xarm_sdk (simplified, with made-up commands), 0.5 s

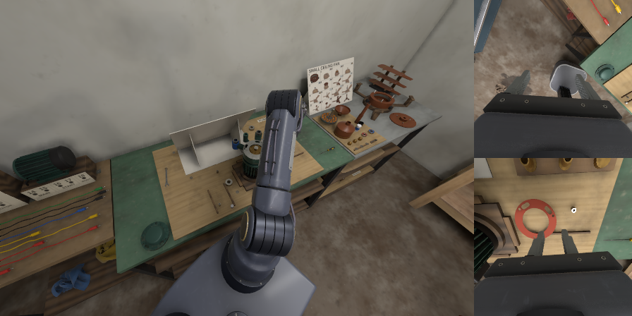R 275 -705 99, -7 3 -100, -30 -95 -1, 35. L 436 399 325, 0 -1 -100, 26 -96 1, 92. Base. Head -46 52. Camera 25 -56 794, 43 -45 -78, -72 -69 0
right.set_servo_cartesian([275.3, -704.8, 98.6, -179.4, 4.6, -17.6])
right.set_gripper_position(267)
left.set_servo_cartesian([435.8, 399.2, 324.5, 179.6, 0.4, 15.3])
left.set_gripper_position(712)
base.move(0.0, 0.0, 0.0)
head.move(-46.3, 51.6)

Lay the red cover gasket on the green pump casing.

right.set_servo_cartesian([275.9, -705.0, 66.6, -179.6, 5.3, -18.0])
left.set_servo_cartesian([435.9, 399.1, 324.5, 179.6, 0.4, 15.2])
base.move(0.1, 0.1, 0.0)
